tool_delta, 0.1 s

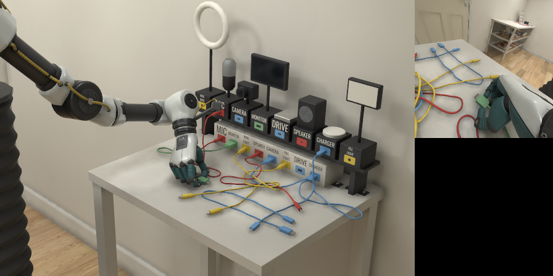R -8 813 1525, 39 91 -13, -32 0 -95, 13, tips 18 24 106, 18 62 108, 6 43 74, -10 40 66, -21 39 60. Base. Camera 809, 0 41 91, 100 -1 0

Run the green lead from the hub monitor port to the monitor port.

R498500502500500500501t499500500i500499500m500501500r500500499l500500500 B500500500
